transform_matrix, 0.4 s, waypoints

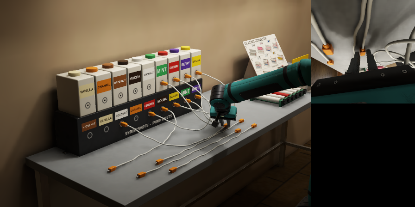R 509 -201 22, 14 -64 -76, 98 21 0, 19. Camera -175 1549 700, 49 -82 -30, -86 -51 -2
matrix: -0.157 0.978 0.135 0.509 0.739 0.207 -0.642 -0.201 -0.656 -0.001 -0.755 0.022; gripper: 0.019

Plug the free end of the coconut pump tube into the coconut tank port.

matrix: -0.153 0.978 0.140 0.510 0.736 0.207 -0.645 -0.202 -0.660 0.005 -0.752 0.022; gripper: 0.008
